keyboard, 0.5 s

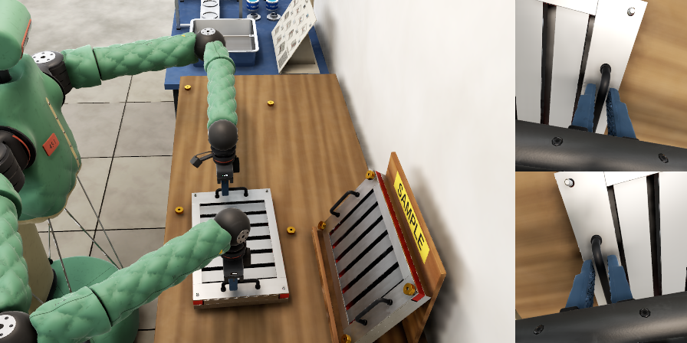R -43 1083 809, 1 100 0, -10 0 99, 18. L -81 1083 1157, 0 100 0, -10 0 99, 15. Base. Camera 1154, 1 66 75, 100 -2 0

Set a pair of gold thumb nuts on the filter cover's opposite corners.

R> r13 z13 L> r13 z15
